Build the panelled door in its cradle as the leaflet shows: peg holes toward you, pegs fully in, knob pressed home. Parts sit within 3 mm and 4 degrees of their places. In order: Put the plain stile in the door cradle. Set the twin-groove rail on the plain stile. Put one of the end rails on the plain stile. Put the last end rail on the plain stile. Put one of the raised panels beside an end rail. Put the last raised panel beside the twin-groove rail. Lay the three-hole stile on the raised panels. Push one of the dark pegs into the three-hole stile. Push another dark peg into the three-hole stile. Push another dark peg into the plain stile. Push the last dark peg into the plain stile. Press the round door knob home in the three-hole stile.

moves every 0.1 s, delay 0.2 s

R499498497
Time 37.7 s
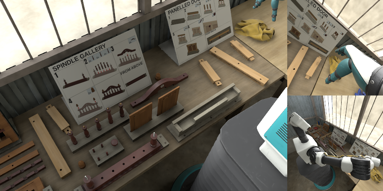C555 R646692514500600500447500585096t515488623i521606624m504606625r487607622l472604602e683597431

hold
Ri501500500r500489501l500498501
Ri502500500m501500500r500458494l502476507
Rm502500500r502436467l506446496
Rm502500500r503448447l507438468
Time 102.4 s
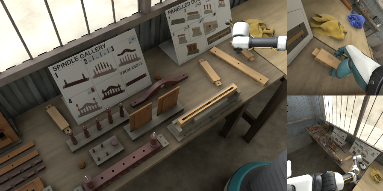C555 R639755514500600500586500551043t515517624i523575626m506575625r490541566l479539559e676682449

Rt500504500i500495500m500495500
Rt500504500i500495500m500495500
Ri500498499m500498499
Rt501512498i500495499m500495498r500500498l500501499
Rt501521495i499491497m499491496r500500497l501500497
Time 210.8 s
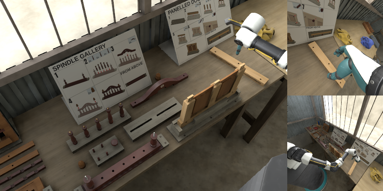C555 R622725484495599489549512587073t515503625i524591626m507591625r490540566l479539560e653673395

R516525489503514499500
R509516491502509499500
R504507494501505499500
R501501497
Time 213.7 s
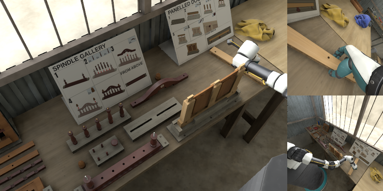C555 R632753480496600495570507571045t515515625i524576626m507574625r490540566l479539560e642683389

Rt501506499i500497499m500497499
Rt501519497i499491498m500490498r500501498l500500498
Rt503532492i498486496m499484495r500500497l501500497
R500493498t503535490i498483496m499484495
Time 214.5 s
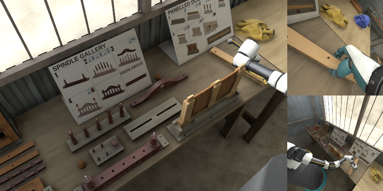C555 R632749480496600496570506571039t515518624i523573625m506572625r490540562l479540556e647682389

R530462509515506491500
R537466509522507489500r500500497l500501498
R537469506526506488500
R533470500528504488500
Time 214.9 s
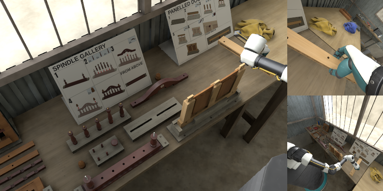C555 R644735485507599516575485564039t515519624i523573625m506572625r491540559l479540554e660677390

R526470493530503489500r499501498l500501498
R517468486531501492500
R509466480532498494500
R499463474532497496500t502534490m500482494r500502499l500501499
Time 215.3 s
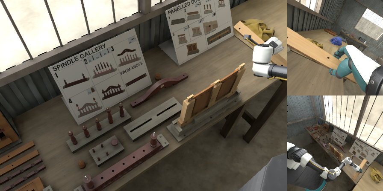C555 R655722485522582553573450547039t515518624i523572625m506572625r490541557l478541552e675670387

R489460468531497499500
R480458464529498502500
R473457461527498503500
R468458459523498503500
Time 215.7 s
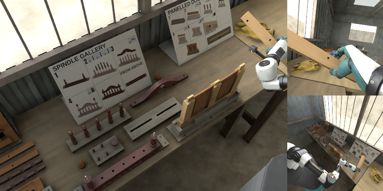C555 R652706474520552583570433525039t513518624i523572625m506572625r490542556l478542551e682665384

R465460457519497501500
R462463456516496497500t506535490
R460468456513494493500
R457472456511491489500
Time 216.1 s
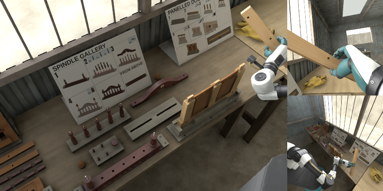C555 R639689457515527595570429509039t513518624i523572625m506572625r490542556l478542551e683672379

R454475457509487485500
R452479458508485482500
R450484460508483480500
R449489462508480479500
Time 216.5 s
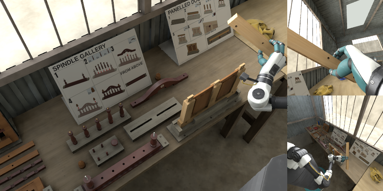C555 R621679439503512599554416509039t514518624i523572625m506572625r490542556l478542551e681683370

R448495464508478478500
R450501467508476479500
R452507470507475480500
R458512474506476482500
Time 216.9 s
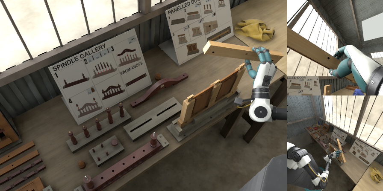C555 R600676424476503597524403509039t514518624i523571625m506572625r490542556l478542551e682688362

R465515480505478484500
R472515485503482488500
R480512491501487491500
R488508495500492495500
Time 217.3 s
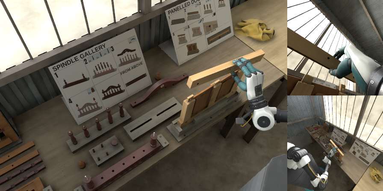C555 R585682415449505586501400506039t514518624i523571625m506572625r490542556l478542551e685685362

hold
R497500499500499499500
hold
hold
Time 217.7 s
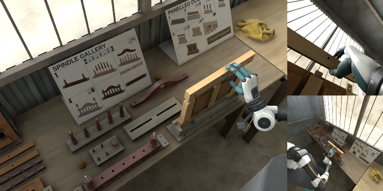C555 R582684413443507582496400505039t514518624i523571625m506572625r490542556l478542551e685684363

hold
hold
hold
hold
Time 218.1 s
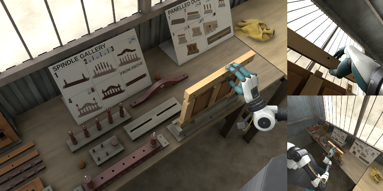C555 R582684413444507582495400505039t514518624i523571625m506572625r490542556l478542551e685684364

hold
R497499500t505536489m499483494
hold
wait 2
R498499500500500501500
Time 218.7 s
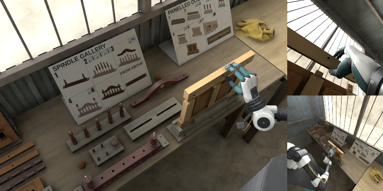C555 R581684413444507582495400505039t514518624i523571625m506572625r490542556l478542551e685684363

R498501500
R497503501500500502500
R497503501
R497502500500499502500
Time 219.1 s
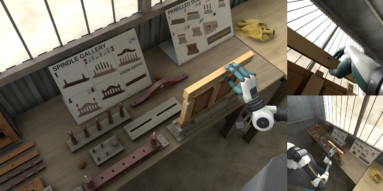C555 R581685414444506582497400505039t515518624i523571625m506572625r490542556l478542551e684686363

hold
R499500499500500500500
R499501500
R499503500
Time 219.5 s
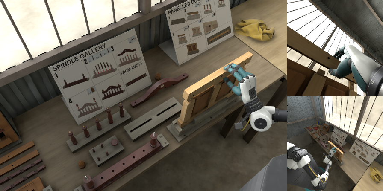C555 R581686414443505582498400505039t515518624i523571625m506572625r490542556l478542551e683687362

R498504499
R499504499
R499503499
R499502500
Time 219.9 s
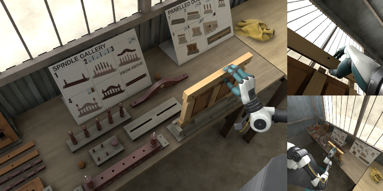C555 R581688414443505582498400505039t513518624i523571625m506572625r490542556l478542551e683688361

hold
R499500500
Rt508535489
hold
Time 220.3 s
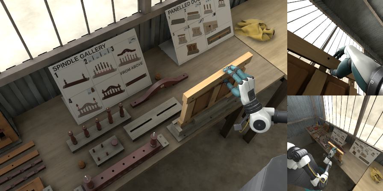C555 R581689414443505582498400505039t513518624i524571625m506572625r490542556l478542551e683688361

Rt506527493i499487497m500486495
Rt502509499i499496499m500495499
Rt500499500i500501500m500501500
R499500499t500497500i499503500m499503500
Rt500495500i500505500m499505500
Rt501495500i500507500m500506500r500500503l500498504
Rt502495500i500505500r500499504l500499503
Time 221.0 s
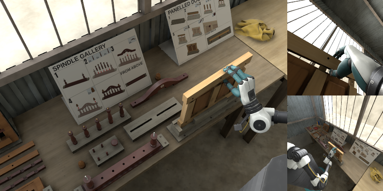C555 R581689414443505582498400505045t513516624i523575625m506576626r490542556l478542551e683688360

Ri500502500m500502500r500498507l501498506
Rt502497500r500499504l500500503
R499499499t502498500m500499500r500500504l500500503
R499499498r500500502l500500502
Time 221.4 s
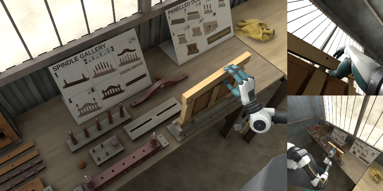C555 R581689414443505582498400505051t514514624i524579625m506580626r490541562l478540556e683688360

R500500497r500500502
R501500496r500500502
R501501496r500500502l501500501
R500503497t500499500
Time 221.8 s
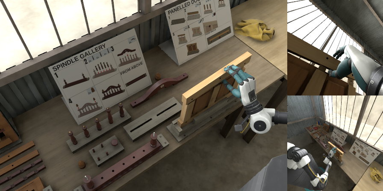C555 R582689413443505582498400505051t516513624i524579625m506579626r490541564l478540558e683688360

R499504498t499501500r500499501
R499504499t499502500l500499501
R499504500
R499505500
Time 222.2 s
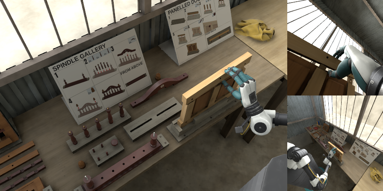C555 R582691412443505582499400505053t515513624i524580625m506581626r490540566l479540559e683689358

R498505500m500496499
R498505500i500496500m500494499
R498504501m500492498
R498504501i500493500m499491498
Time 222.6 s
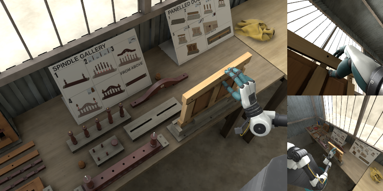C555 R582692412443505582499400505056t515514624i524584625m507585626r490540566l479539560e683690358

Ri499492500m499489498
Ri499491500m499488498
Ri499490499m500487498
Ri499489499m500486497
Ri499488499m500485497
R500504500m500484497
R502504497i500488499m500484497
R505504492i500488499m499483497
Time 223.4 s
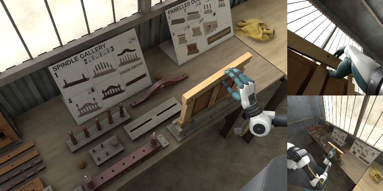C555 R582692412443504582499400504054t515514624i524583625m506584625r490540566l479539560e682690358

R509505486i499487499m499483497
R512505481m499483497
R514505479m499482496
R513503480m500488497
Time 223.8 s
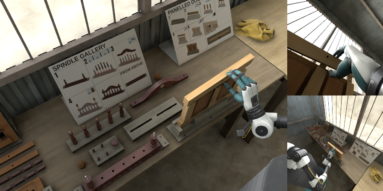C555 R585692408443504582499400504053t515514624i524581625m506582625r490540566l479539560e686688355

R508499484i501506501m500507502
R505498489i501509501m501512503
R502498494m500512503
Ri500504500
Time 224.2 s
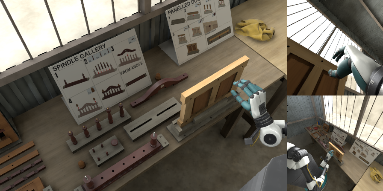C555 R590693401443505582498400505042t515514624i523573625m506570624r490540566l479539560e690686350

hold
Rm500501500
hold
hold
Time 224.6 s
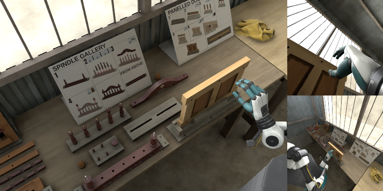C555 R591693400443505582498400505050t515514624i524579625m506579625r490540566l479539560e691686350

hold
Rt500499501i500503501m500498499
Rt500492501i498510501m499484492
Rt500483501i495519501m499469474
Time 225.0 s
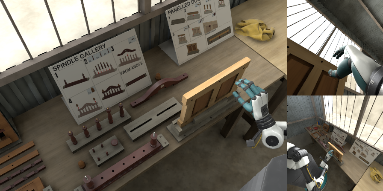C555 R591693400443505582498400505050t515514624i524579625m506579625r490540566l479539560e691686350

Rt500478499i494519499m500470461
Rt500481498i494516497m501481460
Ri496508497m501493478
hold
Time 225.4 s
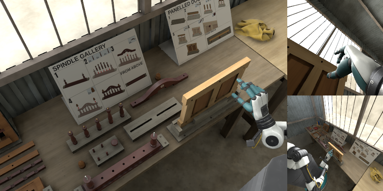C555 R591693400443505582498400505064t515495625i519600626m505547593r490540566l479539560e691686350

Rm500499495
hold
hold
hold
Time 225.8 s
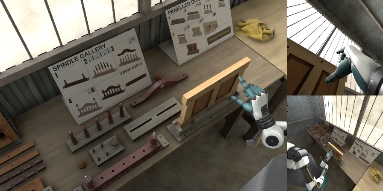C555 R591693400443505582498400505070t515488623i516603625m506543576r490540566l479539560e691686350

hold
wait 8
R497490503499505505500t500511501i499493501
R497479506497510511500t500516500i499488501
R495468510495515516500t500515498i500489500
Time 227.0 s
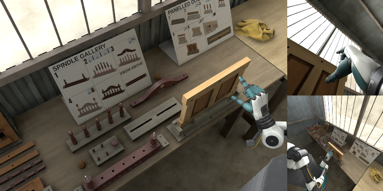C555 R591692401445504583501400506067t515490623i515601625m506543574r490540566l479539560e690687349

R495462512494518518500t500511493
R494458514493519521500t500512486i500493490
R493456515492518522500t501511485i501488482
R491456517491516522500t501512489i501489484
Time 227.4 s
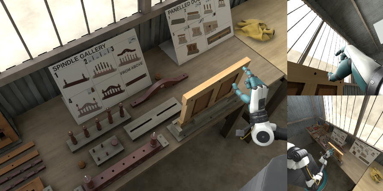C555 R590678406465501594528404511041t515509617i515588624m506543574r490540566l479539560e677699342

R490457517490514522500t501512495i501491491
R491460516491511520500t501507498i501490497
R491466514492509517500t501505499i501493499
R493474510494506513500t500500499i501495500
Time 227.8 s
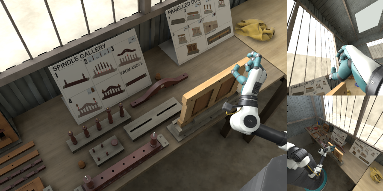C555 R587661413483506598557419515020t517523607i516573608m506543574r490540566l479539560e651709341

R495482506496504509500t500499500i501496500
R498490502t500499500
Rt500502501
R500498499500500500500t501504500i500499500
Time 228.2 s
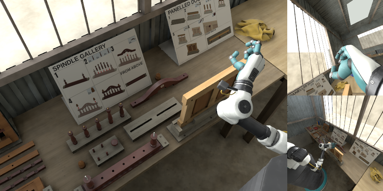C555 R585654417489511599569429516017t517523606i518567608m506543574r490540566l479539560e636710344

Rt500501499i500498499
Rt500505498i500494498m500500498r500501498l500500498
Rt500501500i500498500m500501500r500500499l501500500
Rt500505499i500496499m500501498r500500498l500500499
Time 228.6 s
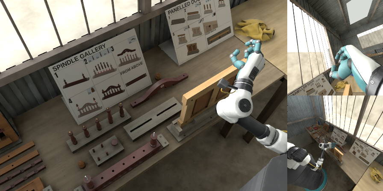C555 R586653417489511599569429516012t517526606i518565607m506543574r490540566l479539559e636710344

R500499498t500500501i499503501m500500501r500500501l500500501
Rt500499501m500500501l500500501
hold
hold
hold
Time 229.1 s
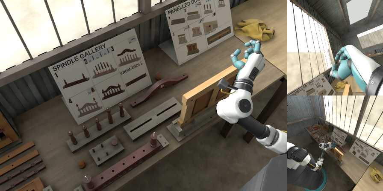C555 R586653416489511599569429516011t517528606i517565607m506543574r490540566l479539560e636710344

B500499503
B502498513
B504496526
B506494540
B507493552
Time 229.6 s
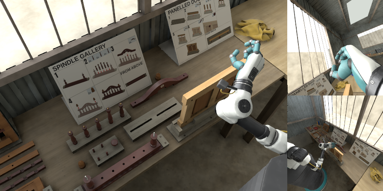C555 R582653416486511598568429518012t517528607i517566608m506544574r490540566l479539560e634710346

B509492561
B510491568
B511490573
B511489575
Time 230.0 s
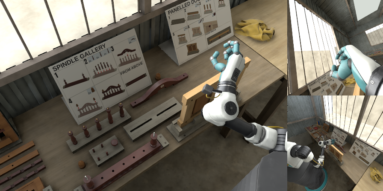C555 R560653413470511595565429528012t517528607i517566608m506544574r490540566l479539560e621710352

B510490572
B510490569
B509491562
B508493553
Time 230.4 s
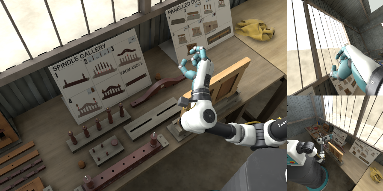C555 R530654404450511586557429542012t517528607i517566608m506544574r490540566l479539560e604710357

B506495541
B504496527
B502498514
hold
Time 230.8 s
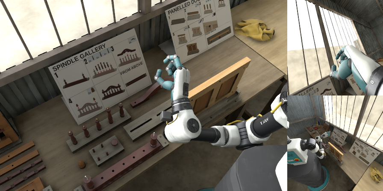C555 R512654393438511578550429550012t517528607i517566608m506544574r490540566l479539560e593710358

hold
hold
hold
hold
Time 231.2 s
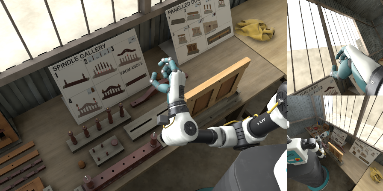C555 R511653392437511577549429550012t517528607i517566608m506544574r490540566l479539560e593710358

hold
hold
hold
R486507499498498492500
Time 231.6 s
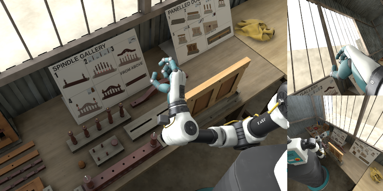C555 R511654392437511577549429550012t517528607i517566608m506544574r490540566l479539560e593710359

R471516500495495484500
R458525500493492477500
R451530499493490474500
R447534498493489472500
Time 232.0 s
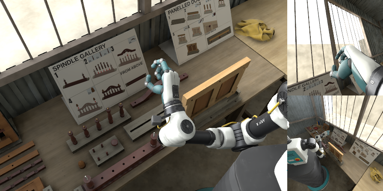C555 R501660393436527572532424557012t517528607i517566608m506544574r490540566l479539560e589710356

R447536497493488470500
R450536495494487470500
R452536492495485471500
R455537487497484472500
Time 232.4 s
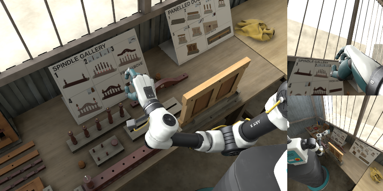C555 R480676391444558559491425566012t517528607i517566608m506543574r490540566l479539560e578708352

R460538483498483472500
R464540479498481473500
R468541475498480474500
R473543471499478475500
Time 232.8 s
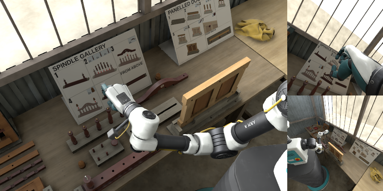C555 R463694385459579545449439561012t517528607i517566608m506543574r490540566l479539560e568705348

R477543468499477476500
R481544467500476478500
R484546467500475479500
R486548470499474480500
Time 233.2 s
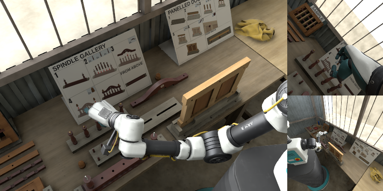C555 R454712372476591534416463540012t517528607i517566608m506543574r490540566l479539560e561702343

R487547475499475481500
R489543485499477483500
R490538494499480486500
R493528501498485490500
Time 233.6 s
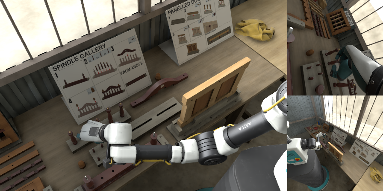C555 R448732362491595529401489508012t517528607i517566608m506543574r490540566l479539560e555698342

R495519504498490493500
R498509503
R500502501500498499500
hold
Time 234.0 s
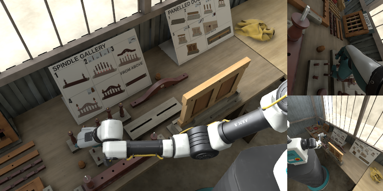C555 R446742363498597526400500492012t517528607i517566608m506543574r490540566l479539560e550694345

hold
hold
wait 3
R502498499
hold
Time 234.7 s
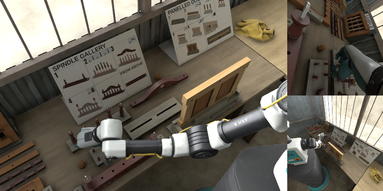C555 R446742363498597526400500492012t517528607i517566608m506543574r490540566l479539560e550694345

hold
hold
R502506499
R503515499
R504519499
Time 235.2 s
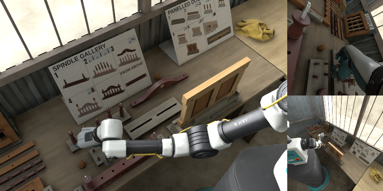C555 R446742363498597526400500492012t517528607i517566608m506543574r490540566l479539560e550695345

R503517499
R502512499
R502507499
R501502499
